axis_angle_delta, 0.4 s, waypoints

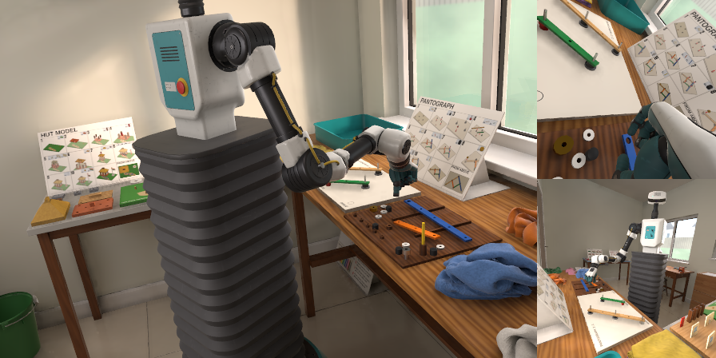R 430 -319 62, 0 -1 -100, 93 37 0, 17, tips 17 25 107, 17 70 108, 7 43 74, -10 40 66, -22 39 59. Base. Camera -736 -1038 634, 62 71 -34, 72 -69 -12

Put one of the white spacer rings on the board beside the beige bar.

position: -3.8 2.1 -1.9; rotation: 0.02 0.01 1.00 28.4; gripper: 1.7; thumb: 0.0 0.0 0.0; index: 0.0 0.0 0.0; middle: 0.0 0.0 0.0; ring: 0.0 0.0 0.0; little: 0.0 0.1 0.0
